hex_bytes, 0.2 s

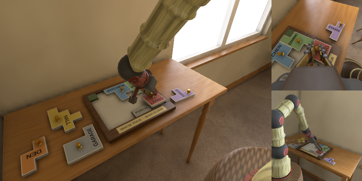R 66 459 586, 31 77 56, 87 1 -50, 15. Camera 526, -1 61 79, 100 2 0

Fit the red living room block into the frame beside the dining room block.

7DC804829800800800FFF
